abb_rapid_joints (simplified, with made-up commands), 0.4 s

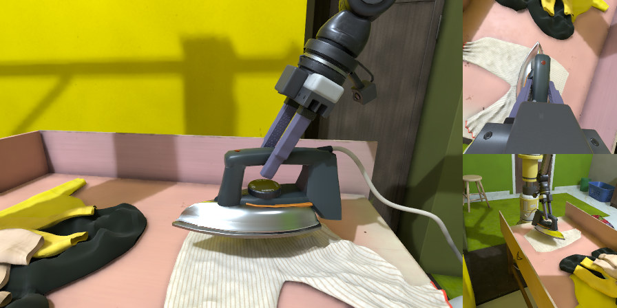R joints 7 68 22 112 -5 -50 -24, 380 -33 570, 47 1 -88, 32 -93 16, 31. Camera 365 321 690, 18 -94 -29, -98 -18 -1
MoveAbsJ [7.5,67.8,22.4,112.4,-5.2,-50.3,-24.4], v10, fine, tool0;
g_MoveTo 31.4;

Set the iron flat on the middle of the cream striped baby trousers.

MoveAbsJ [3.3,74.0,26.0,109.2,-2.5,-56.5,-23.3], v150, fine, tool0;
g_MoveTo 0.5;
